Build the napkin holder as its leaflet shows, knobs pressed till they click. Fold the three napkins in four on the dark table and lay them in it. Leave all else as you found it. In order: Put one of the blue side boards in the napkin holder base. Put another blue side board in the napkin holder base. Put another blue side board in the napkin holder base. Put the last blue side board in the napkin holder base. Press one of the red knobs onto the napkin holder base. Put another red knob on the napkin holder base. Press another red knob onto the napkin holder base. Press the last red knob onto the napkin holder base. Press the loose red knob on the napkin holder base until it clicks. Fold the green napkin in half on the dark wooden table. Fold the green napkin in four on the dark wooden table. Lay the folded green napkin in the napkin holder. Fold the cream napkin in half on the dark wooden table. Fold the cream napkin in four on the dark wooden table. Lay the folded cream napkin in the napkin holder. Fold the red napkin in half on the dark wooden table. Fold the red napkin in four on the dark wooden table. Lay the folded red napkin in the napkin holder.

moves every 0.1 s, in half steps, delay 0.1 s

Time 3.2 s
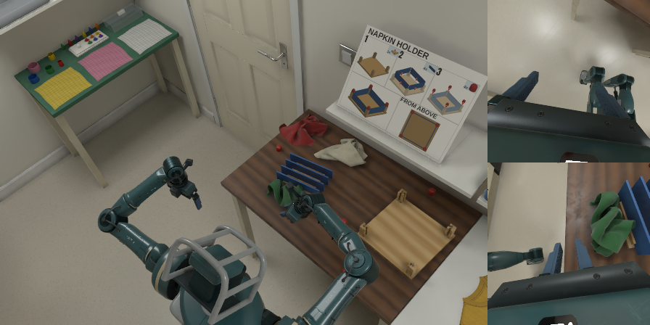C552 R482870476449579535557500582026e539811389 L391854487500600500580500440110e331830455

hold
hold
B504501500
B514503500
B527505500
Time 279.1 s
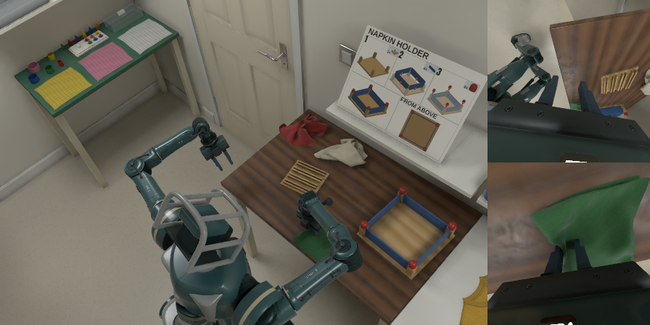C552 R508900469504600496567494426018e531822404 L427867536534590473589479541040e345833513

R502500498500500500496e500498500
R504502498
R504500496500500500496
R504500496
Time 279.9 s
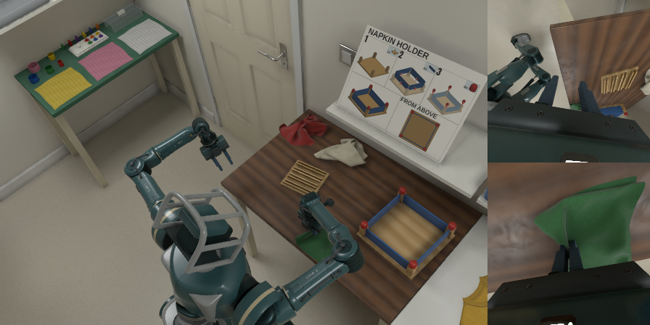C552 R510900467504600496567494426005e532820402 L427867536534590473589479541040e345832513

R504504496
hold
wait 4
R502500500
R502496498
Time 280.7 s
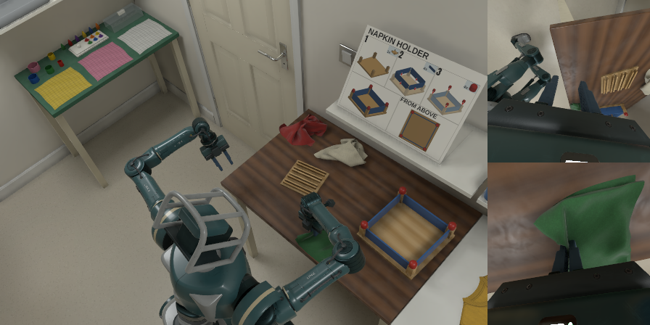C552 R510900467504600496567494426004e532820402 L427867536534590473589479541040e345832513

R504490498
R504484496502500502500
R505478493
R507472493502500502495
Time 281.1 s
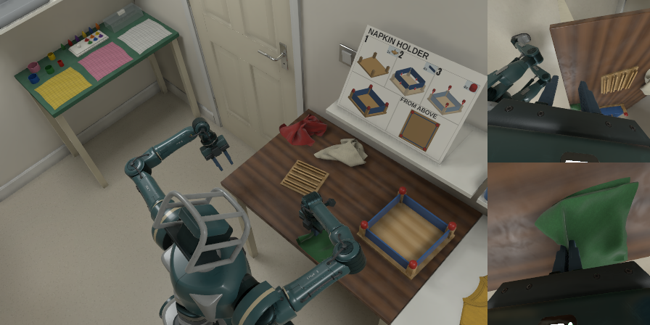C552 R511898466504600496567494426003e533819400 L427867536534590473589479541040e345832513

R507466493502500502500
R507462491502500504500
R509462489502500504500
R509462489502500502500
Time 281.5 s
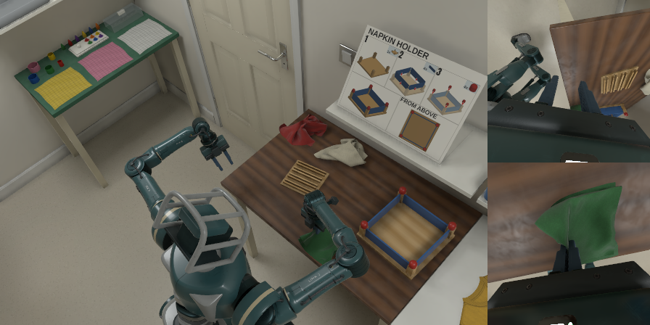C552 R512891464502600498568497426003e534816396 L427867536534590473589479541040e345832513

R507468491502500502500
R507476493
R506484495
R502490498
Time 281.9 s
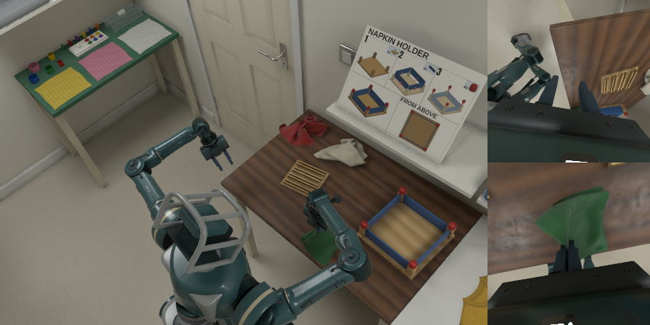C552 R514884462500600499568500426003e535813392 L427867536534590473589479541040e345832513

hold
hold
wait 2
R502496498
R506490495
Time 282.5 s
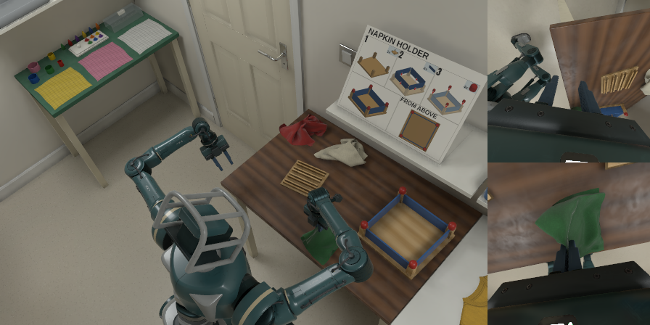C552 R514883462500600499568499426003e535813391 L427867536534590473589479541040e345832513

R509482491502500502500
R513476487
R516468480
R520462478500504500500
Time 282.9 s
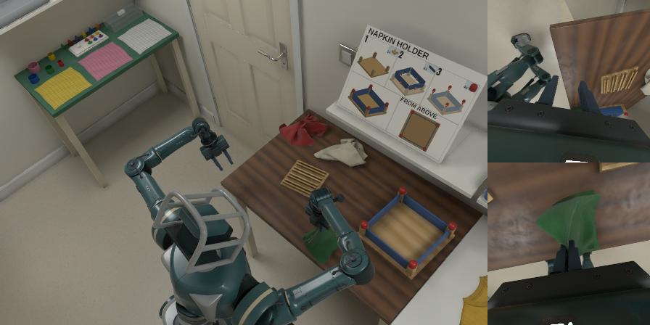C552 R516880460499600500568501426003e536811388 L427867536534590473589479541040e345832513

R523458474500508500500
R525458471500514500500
R527460467500520500500
R527462467498526500500
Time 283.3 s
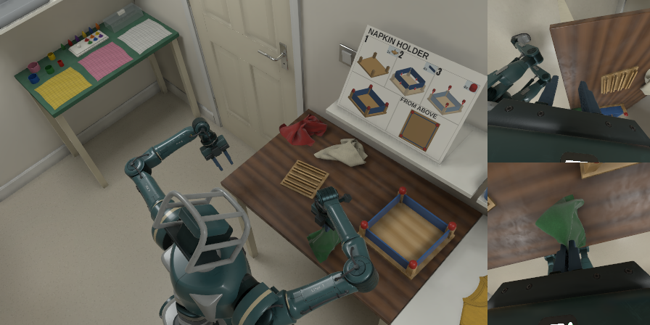C552 R521871455500600501563501422003e537808381 L427867536534590473589479541040e345832513

R527468467498532500500
R525476467500534500500
R523484468500536500500e499486466
R521488470500536500500
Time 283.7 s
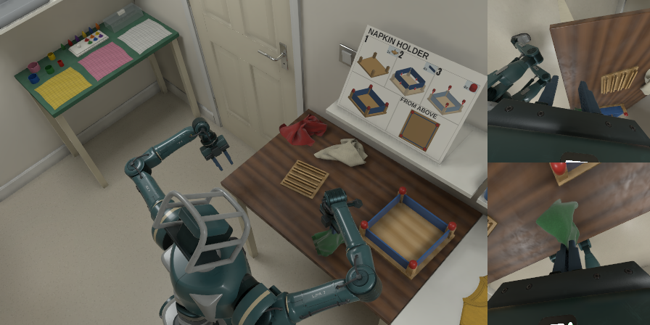C552 R527864448500600501545501411003e538805372 L427867536534590473589479541040e345832513

R519492472498536500500
R519498470498536500500
R519498470500534500500
R519498470500536500500
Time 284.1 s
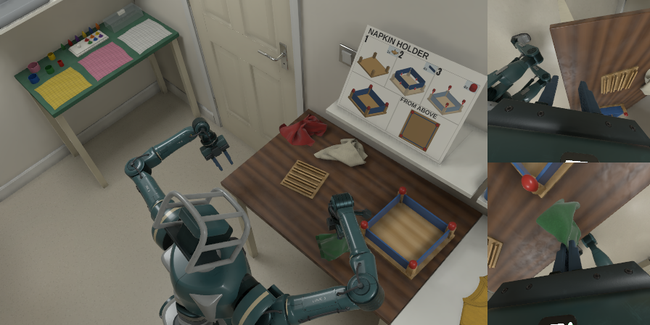C552 R531862441500600500519500402003e538804366 L427867536534590473589479541040e345833513

R519498472500536500500
R519498472498534500500
R517498472498534500500
R517498470500536500500
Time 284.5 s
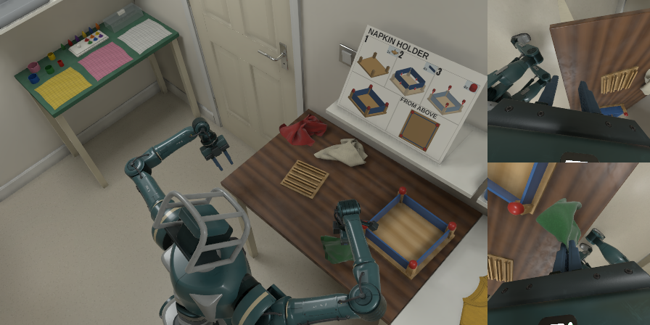C552 R535862435500600500493500400003e538804359 L427867536534590473589479541040e345833513

R519498470500536500500
R519498472500536500500
R519498472500536500500
R519498472498534500500e495498472
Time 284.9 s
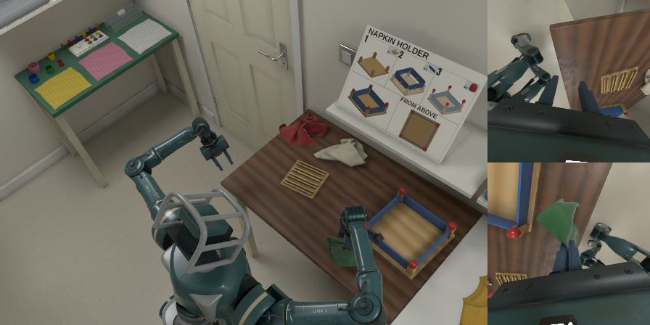C552 R539861429500600501467500406003e537805353 L427867536534590473589479541040e345833513

R519498470498534500500e493496475
R517498472500536500500
R517498472500536500500
R517498472500534500500
